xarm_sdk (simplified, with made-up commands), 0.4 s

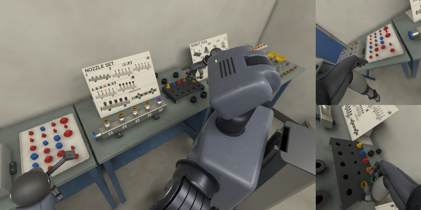R 384 -590 76, 0 0 -100, 94 33 0, 21, tips 16 22 106, 17 72 107, 7 43 74, -10 40 66, -21 39 59. L 470 389 168, 0 0 -100, -100 0 0, 96, tips 15 12 123, 21 -106 124, 4 -106 125, -13 -107 122, -28 -104 102. Base. Camera 56 359 761, 39 -60 -70, -83 -56 1
right.set_servo_cartesian([383.7, -590.4, 76.4, -180.0, -0.3, 109.4])
right.set_gripper_position(188)
right.move_thumb(16.3, 21.6, 106.3)
right.move_index(16.6, 72.3, 107.4)
right.move_middle(6.6, 43.4, 74.1)
right.move_ring(-9.7, 40.5, 66.0)
right.move_little(-21.0, 38.7, 59.3)
left.set_servo_cartesian([470.4, 388.8, 168.2, 180.0, 0.0, -90.0])
left.set_gripper_position(850)
left.move_thumb(15.0, 12.0, 123.1)
left.move_index(21.1, -105.6, 124.2)
left.move_middle(4.0, -106.2, 125.3)
left.move_ring(-12.6, -106.9, 121.5)
left.move_little(-28.2, -104.4, 102.2)
base.move(0.0, 0.0, 0.0)

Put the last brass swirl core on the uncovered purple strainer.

right.set_servo_cartesian([381.5, -600.8, 41.6, -179.9, 0.1, 109.4])
right.set_gripper_position(193)
right.move_index(16.6, 72.5, 108.2)
right.move_middle(6.6, 43.4, 74.2)
right.move_ring(-9.7, 40.5, 66.1)
right.move_little(-21.5, 38.8, 58.7)
left.set_servo_cartesian([470.7, 389.2, 168.0, 180.0, 0.0, -90.0])
